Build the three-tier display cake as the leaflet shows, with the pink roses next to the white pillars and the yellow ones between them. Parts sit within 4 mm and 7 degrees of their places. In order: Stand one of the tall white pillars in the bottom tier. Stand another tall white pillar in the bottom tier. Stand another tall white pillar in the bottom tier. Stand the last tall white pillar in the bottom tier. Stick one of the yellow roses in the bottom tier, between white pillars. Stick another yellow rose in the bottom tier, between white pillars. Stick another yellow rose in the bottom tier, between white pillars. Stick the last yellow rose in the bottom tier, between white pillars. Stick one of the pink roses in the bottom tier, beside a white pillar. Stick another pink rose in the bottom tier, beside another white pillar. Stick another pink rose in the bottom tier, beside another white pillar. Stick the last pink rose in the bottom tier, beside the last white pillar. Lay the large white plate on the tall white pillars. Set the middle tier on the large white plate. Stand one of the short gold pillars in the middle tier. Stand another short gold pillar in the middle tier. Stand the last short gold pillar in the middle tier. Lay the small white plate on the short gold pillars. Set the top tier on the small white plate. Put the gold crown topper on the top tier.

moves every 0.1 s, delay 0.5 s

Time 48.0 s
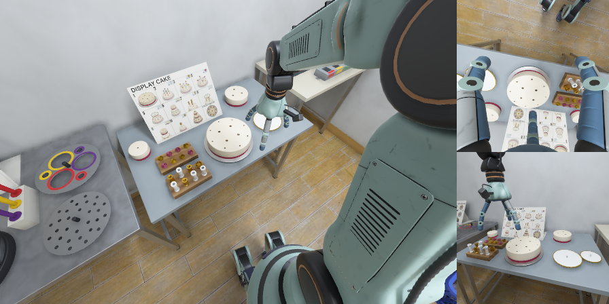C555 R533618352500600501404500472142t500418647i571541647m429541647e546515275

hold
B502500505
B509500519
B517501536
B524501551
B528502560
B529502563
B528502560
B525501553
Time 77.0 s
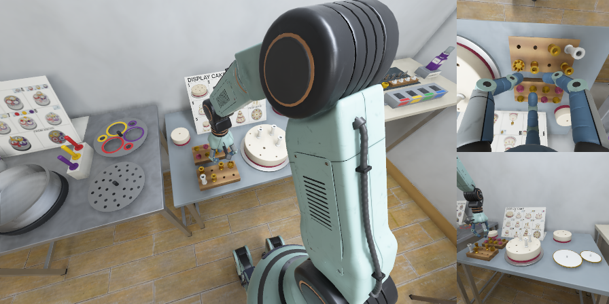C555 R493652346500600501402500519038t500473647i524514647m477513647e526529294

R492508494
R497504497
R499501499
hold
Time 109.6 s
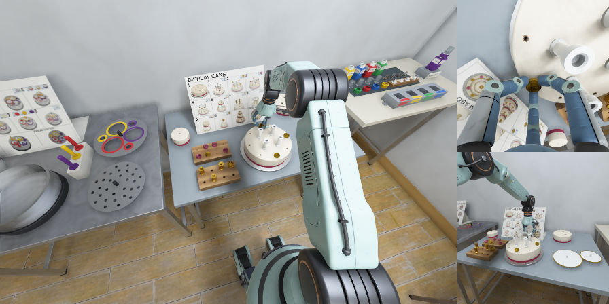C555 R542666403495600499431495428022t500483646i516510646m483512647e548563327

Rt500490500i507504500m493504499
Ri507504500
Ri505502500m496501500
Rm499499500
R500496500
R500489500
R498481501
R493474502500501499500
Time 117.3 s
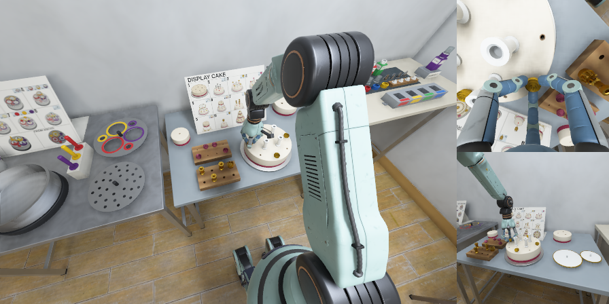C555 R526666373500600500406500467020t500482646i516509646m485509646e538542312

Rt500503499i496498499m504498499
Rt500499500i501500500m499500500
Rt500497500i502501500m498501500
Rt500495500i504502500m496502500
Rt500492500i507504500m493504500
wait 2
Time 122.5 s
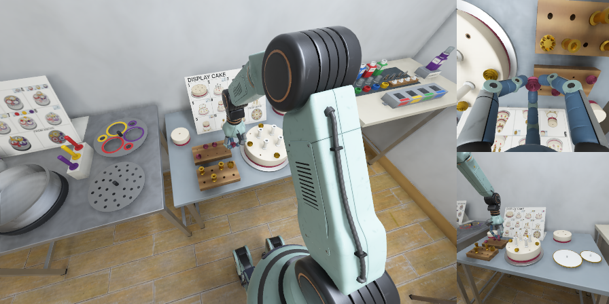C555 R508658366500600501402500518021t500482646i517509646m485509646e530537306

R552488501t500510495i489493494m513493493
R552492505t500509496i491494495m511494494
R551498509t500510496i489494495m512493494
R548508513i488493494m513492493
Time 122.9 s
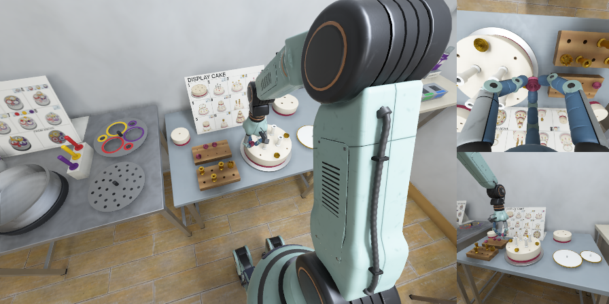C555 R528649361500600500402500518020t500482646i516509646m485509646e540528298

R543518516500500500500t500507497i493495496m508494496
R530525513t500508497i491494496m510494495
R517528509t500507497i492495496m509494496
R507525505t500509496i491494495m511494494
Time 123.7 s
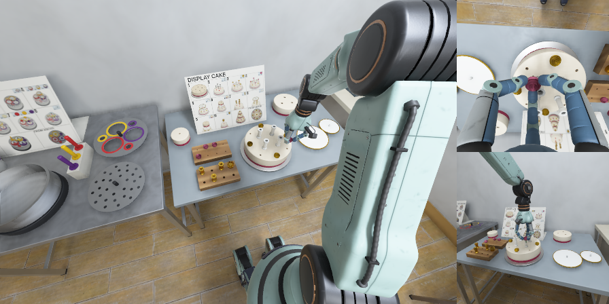C555 R568650367499600499402499518020t500482646i517509646m485509646e556531303

R501504501
R501508502
R501509502
R500508501
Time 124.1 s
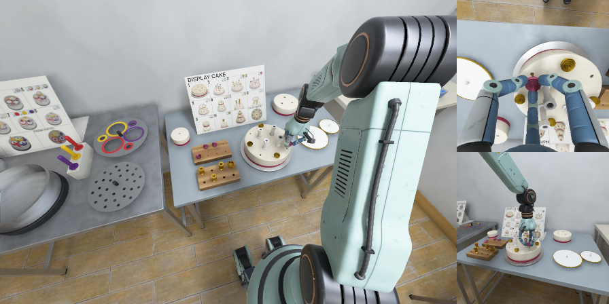C555 R570658368499600499402500518021t500482646i517509646m485509646e558535307

R500509500
R500509500
R500508500
R500507500
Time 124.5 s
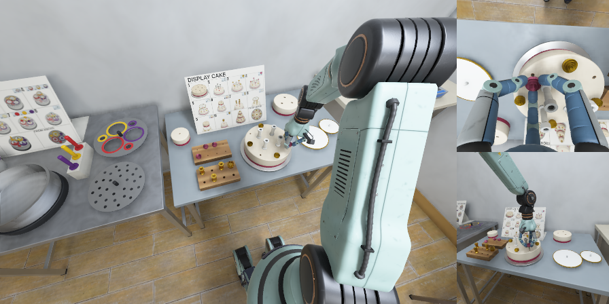C555 R571660369500600500402500518021t500482646i517509646m485509646e558536308

R500506500
R500504500
hold
Rt500508496i491494495m509493495
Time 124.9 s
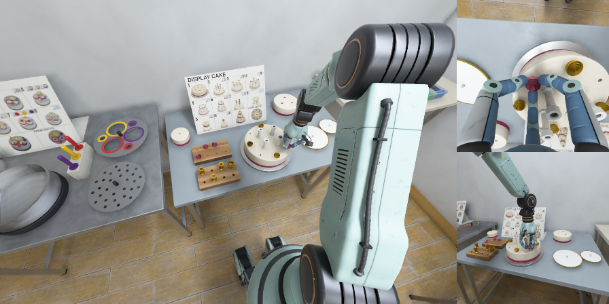C555 R571663369500600500402500518021t500482646i517509646m485509646e558538310

Rt500509496i489494494m511492494
Rt500510496i488493494m512491494
Rt500508497i491495496m509494495
Rt500503499i497498499m503498499
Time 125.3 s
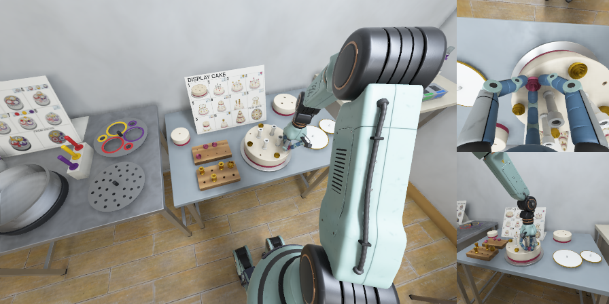C555 R571666369500600500402500518021t500482646i517509646m485509646e559540312

Rt500499500i501500500m499501500
Rt500497500i503502500m497502500
Rt500495500i504502500m496502500
Rt500492500i507505500m492505500
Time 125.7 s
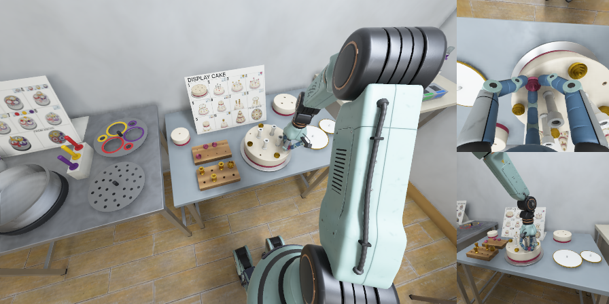C555 R571666369500600500402500518020t500482646i517509646m485508646e559540312

R500500500i505503501m494504500
hold
R500499500
R500493500
R500486500
R500477500
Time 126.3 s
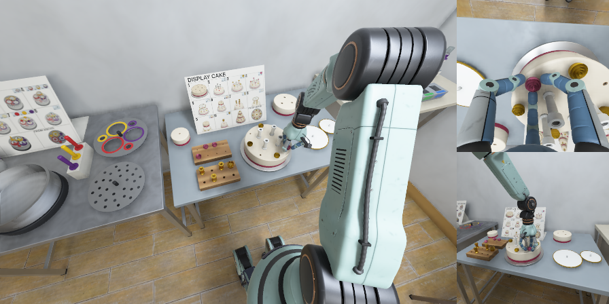C555 R571666369500600500402500518032t500476646i521512646m480511646e559540312

R499469500
R491461501500502500500
R481458502500504500500
R467468503500504500500
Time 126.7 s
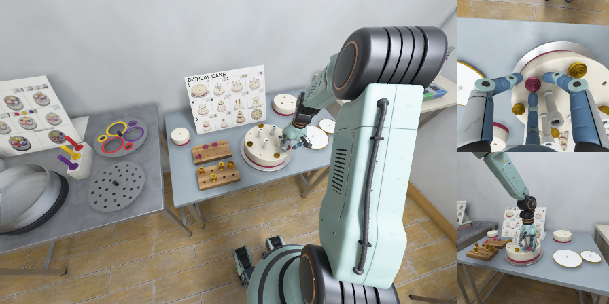C555 R570665369500600500402500518040t500472646i524514647m476514646e559539311

R455482504500504500500
R449492506499504500500
R448499506499504500500
R448505506500504500500
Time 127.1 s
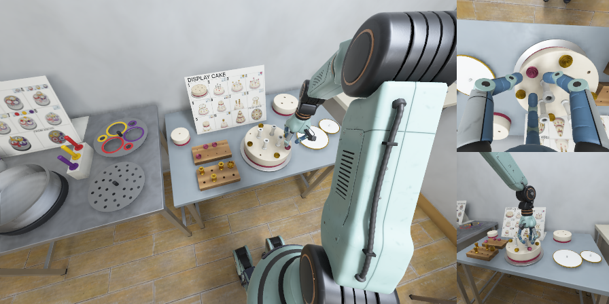C555 R569652369500600500402500520040t500472646i524514647m476514646e557533305

R447508505500504500500
R449510505500504501500
R450512505500504501500
R451514505500504501500
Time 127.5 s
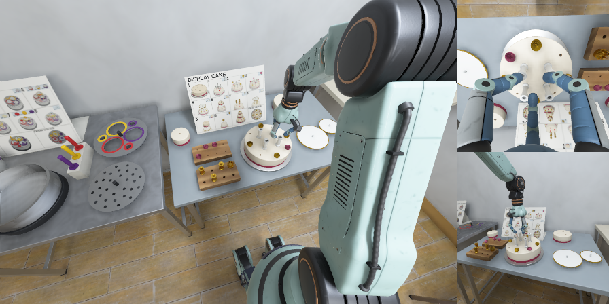C555 R551643371500600500403500526040t500472646i524514647m476514646e549529300

R449516505500504500500
R450517505501504500500
R451517505501504501500
R452518505500504501500
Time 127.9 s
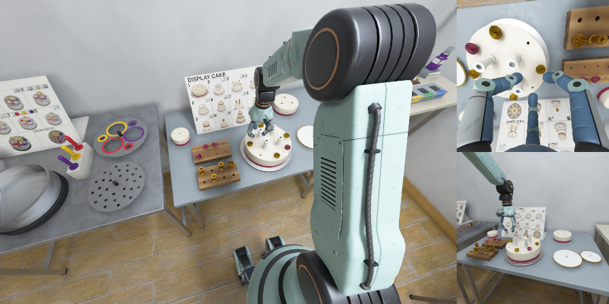C555 R529646372500600500405501532040t500472646i524514647m476514646e540532303

R452520505500504501500
R453521505501504501500
R455522504501504500500
R461521504500504500500
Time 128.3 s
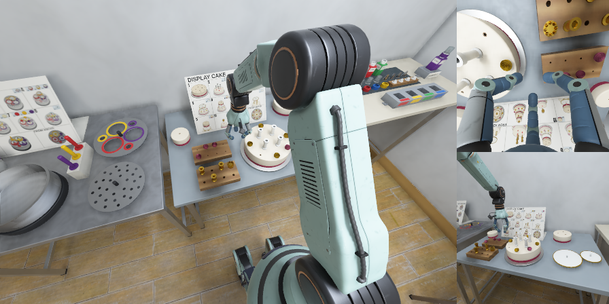C555 R507652374501600500407501537040t500472646i524514647m476514646e530539308

R469519503500503501500
R479516502501502501500
R488512501
R494507501500501500500
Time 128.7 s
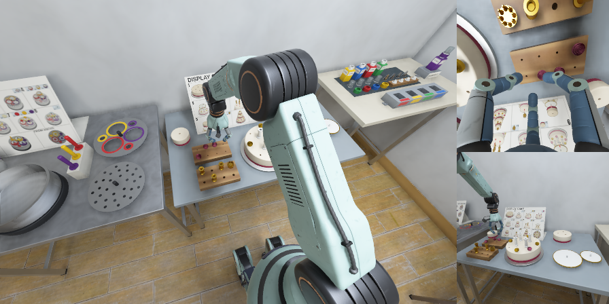C555 R488659376500600500409500542040t500472646i524514647m476514646e520550312

hold
hold
hold
hold
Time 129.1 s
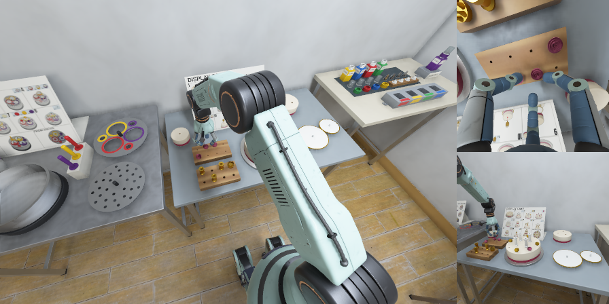C555 R472669377500600500412500547040t500472646i524514647m476514646e511560315

R500504500
R500509499
R500513499
R500514500
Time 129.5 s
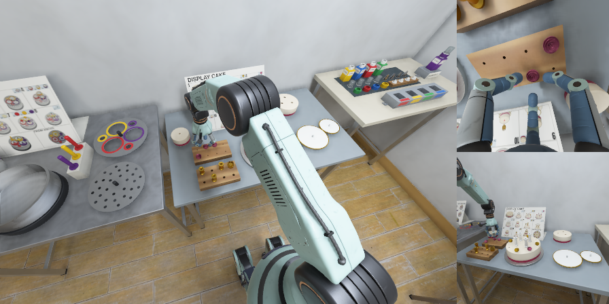C555 R470671377500600500412500548040t500472646i524514647m476514646e510562315

R500513500
R500509500t500504500i495498500m504498500
R500505500
R500503500t500504500i495498500m504498500
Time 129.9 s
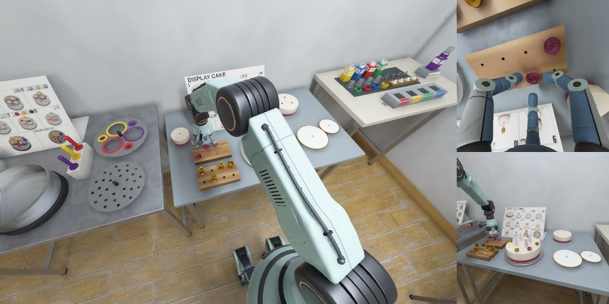C555 R470673377500600500412500548040t500472646i524514647m476514646e510563316

Rt500504500i495497500m504497500
Rt500504500i496497500m504497500
Rt500504500i495497500m504497500
Rt500504500i495497500m504498500
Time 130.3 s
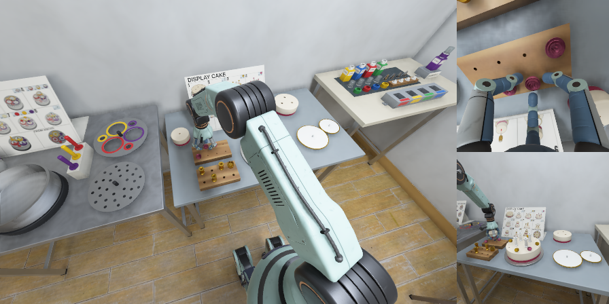C555 R470678377500600500412500548036t500474646i522513647m478513646e509566317

R500499500t500502501i499500500m501500500
R500493500t500503499i494497497m505497498
R500486500t500507496i489494493m511494494
R501476501t500510495i486491492m515492492
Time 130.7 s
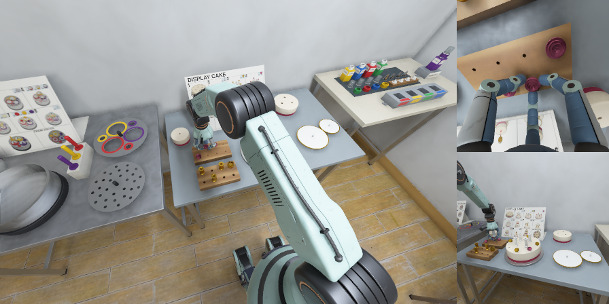C555 R470678377500600500412500548024t500479646i517510647m482510647e509567317

R503468504t500510495
R512465512500501500500m513493493
R522465521500502500500i487493493
R532470527500503500500
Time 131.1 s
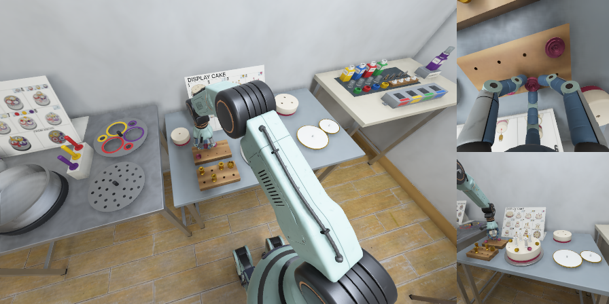C555 R470676377500600500412500548021t500481647i515509647m483509647e509566317

R538478529500503500500
R542485528500502500500
R545489526500502500500
R548493523500502500500
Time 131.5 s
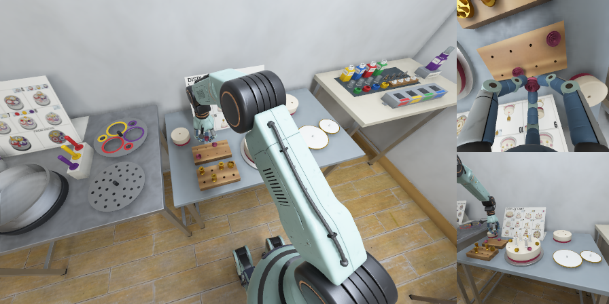C555 R474663381500600500413500549020t500481646i515508646m484509646e512560315

R550494521500502500500
R551496517500503500500
R550498514
R551500511500502499500
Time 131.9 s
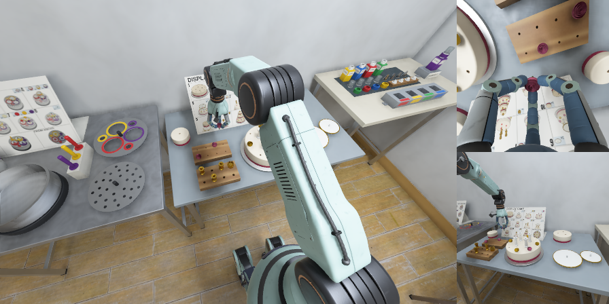C555 R491654393500600500415500552020t500481646i515508646m484509646e521558318

R552501508500502499500
R552502504500502500500
R552503501500503500500
R552505498
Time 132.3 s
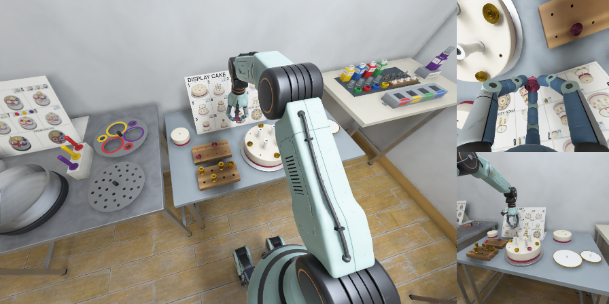C555 R512651402499600500417499555020t500481646i515508646m484509646e531559322

R551507495500502499500
R544508493500502499500
R534509492500502500500
R523509493
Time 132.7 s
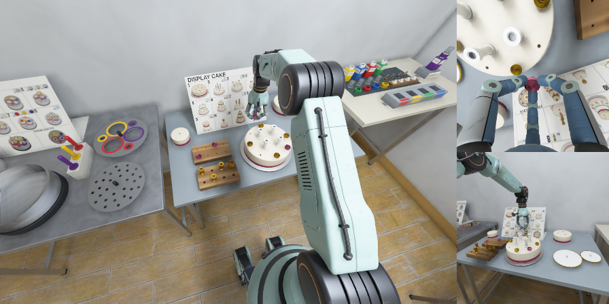C555 R535652405499600500418500558020t500481646i515508646m484509646e542558324

R513509496
R506506498
hold
R500500500
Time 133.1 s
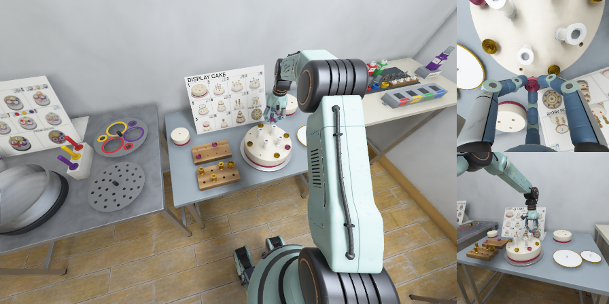C555 R555655403500600500420500560020t500481646i515508646m484509646e552557324

hold
hold
R499504500
R499507500
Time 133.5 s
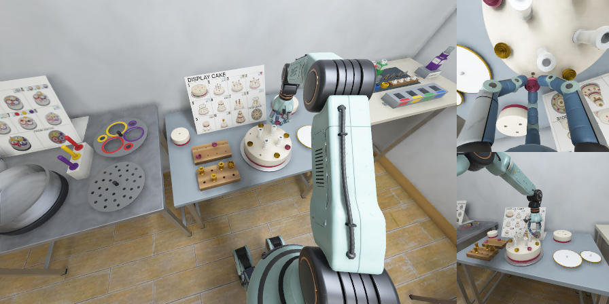C555 R561658401499600500421500561020t500481646i515508646m484509646e555557324

R499509500
R500509500
R500509500
R500509500
R500508500
R500507500
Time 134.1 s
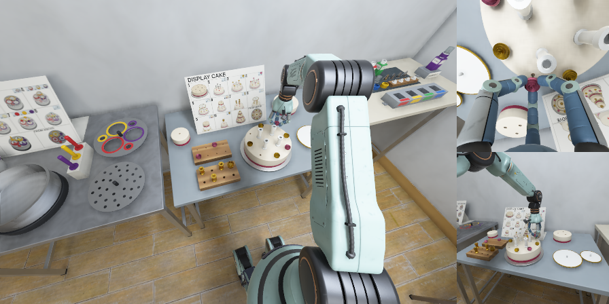C555 R561660401500600500421500561020t500481646i515508646m484509646e555558325

R500505500
R500504500
hold
hold
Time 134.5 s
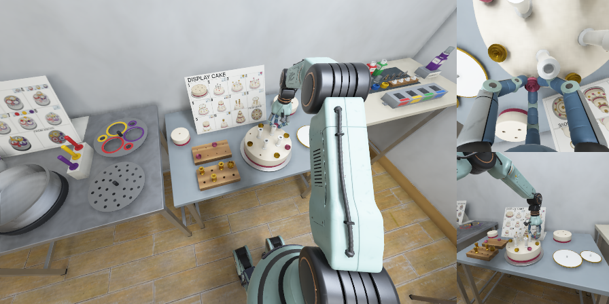C555 R560664401500600500421500561020t500481646i515508646m484509646e555560326

Rt500507497i491494495m510494495
Rt500502499i497498499m503498499
Rt500499500i501501500m499501500
Rt500497500i502502500m497502500
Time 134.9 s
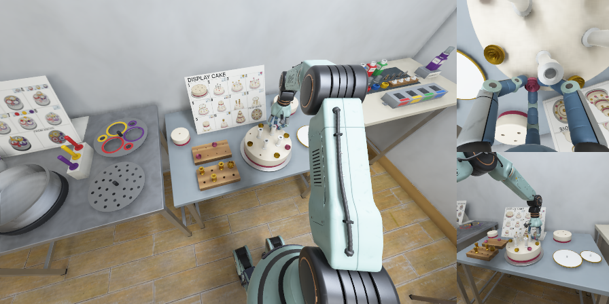C555 R560666401500600500421500561020t500481646i515508646m484509646e555561326

Rt500495500i504502500m496502500
Rt500492500i509505500m493504500
Rt500495500i507504500
hold
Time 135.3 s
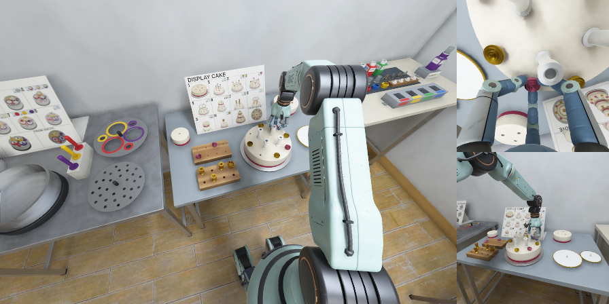C555 R560666402500600500421500561021t500481646i516509647m484509646e555561326

R500499500
R500494500
R499487500
R496478501t500499501
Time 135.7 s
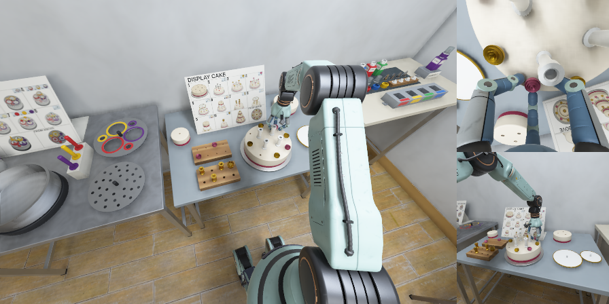C555 R560666401500600500421500561035t500474646i522512647m478512646e555561326

R490473504500498500500
R476477508500496500500
R461484511500495500500
R452492511500494500500
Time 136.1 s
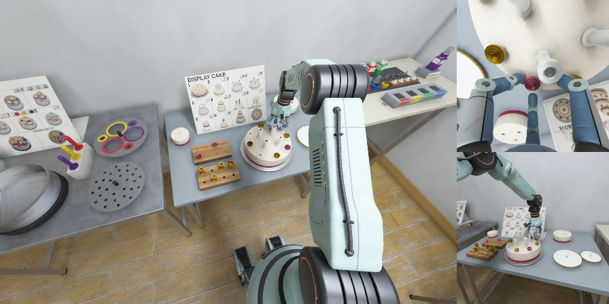C555 R560665401500600500421500561039t500473646i524514647m476514646e555560326

R448498508500494500500
R448503503500494500500
R449506498500494500500
R450507494500494500500
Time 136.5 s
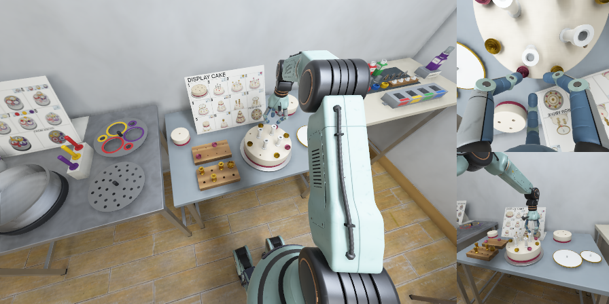C555 R553655404500600500418500558040t500472647i524514647m476514646e552557324

R450508490500495500500
R451510486500494500500
R453511483500494501500
R454511480500494501500
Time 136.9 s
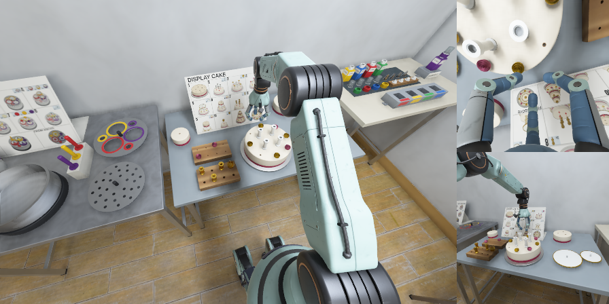C555 R531654406500600500414500550040t500472647i524514647m476514646e542560325

R456512476500494500500
R459513474500494500500
R462514472500495501500
R469514474500496501500
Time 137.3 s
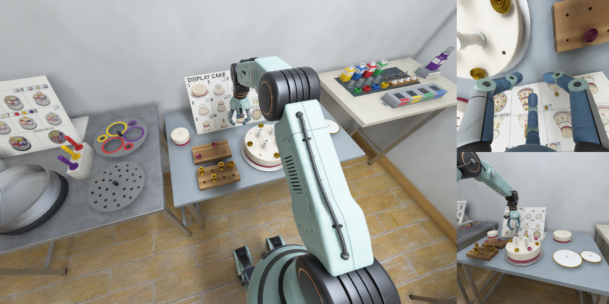C555 R510658401501600500409501542040t500472647i524514647m476514646e532562324

R477514478500496500500
R486513485500497500500
R492511491500498500500
R497507496
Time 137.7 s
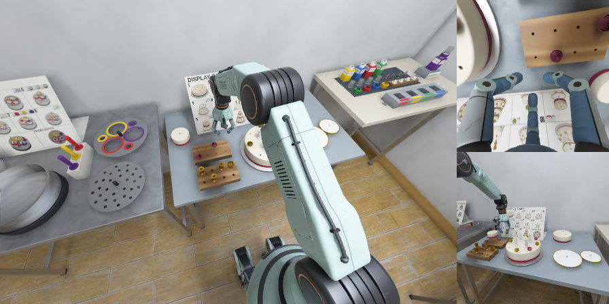C555 R491664390500600500406500534040t500472647i524514647m476514646e522560320

R499502498
hold
hold
R500505501
